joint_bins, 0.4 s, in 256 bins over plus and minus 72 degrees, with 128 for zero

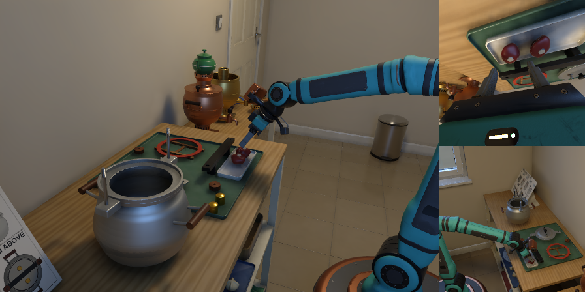R joints 23 -10 120 13 40 -24, 611 -199 76, 52 -6 -85, 12 99 0, 62. Camera 414 994 601, 22 -88 -42, -97 -26 4

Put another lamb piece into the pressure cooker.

128 130 131 132 123 123 139
